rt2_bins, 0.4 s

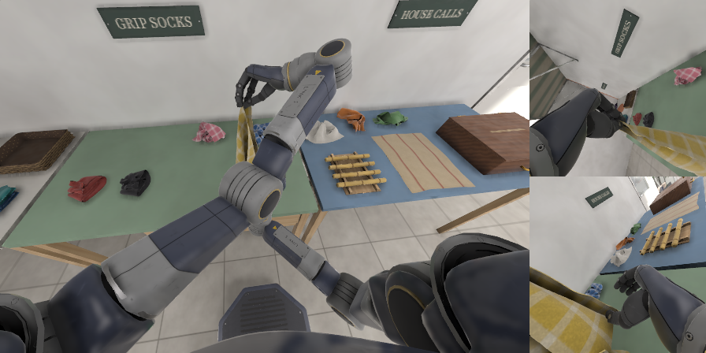R 557 -77 947, 94 25 -25, 26 -97 0, 44, tips 15 17 125, 21 76 125, 4 77 126, -12 77 121, -28 79 109. L 572 -13 1229, -1 62 -78, -72 -55 -42, 0, tips 12 -46 123, 21 -50 126, 4 -52 126, -13 -47 122, -28 -49 109. Base. Camera 108 -10 1493, 61 -7 -79, -12 -99 0

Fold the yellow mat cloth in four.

0 131 127 129 128 128 128 136 128 128 128 128 128 128 128 128 128 128 128 128 128 128 128 128 128 128 128 128 128 255 128 128 128 128 128 128 128 128 128 128 128 128 128 128 128 128 128 128
